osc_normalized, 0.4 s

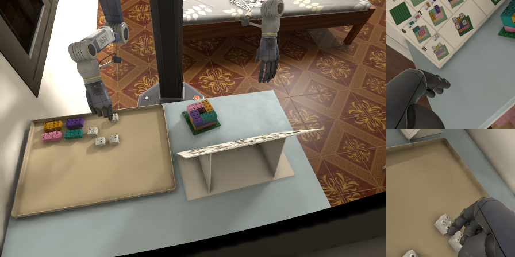R 506 -208 92, 3 -8 -100, 90 43 -1, 23, tips 15 21 125, 15 73 126, 6 44 74, -10 40 66, -21 39 60. L 303 411 132, 0 0 -100, -100 0 0, 96, tips 15 12 123, 21 -106 124, 4 -106 125, -12 -107 122, -28 -104 102. Base. Camera 1063 81 836, -55 4 -84, 2 100 4

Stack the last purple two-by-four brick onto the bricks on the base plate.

[-0.017, -0.591, -0.077, -0.097, -0.035, -0.256, 0.53, 0.000, 0.000, 0.000, 0.000, 0.000, 0.000, 0.000, 0.000, 0.000, 0.000, 0.000, 0.000, 0.000, 0.000, 0.000, 0.000, 0.000, 0.000, 0.000, 0.000, 0.000, -1.00, 0.000, 0.000, 0.000, 0.000, 0.000, 0.000, 0.000, 0.000, 0.000, 0.000, 0.000, 0.000, 0.000, 0.000, 0.000, 0.000, 0.000, 0.000]
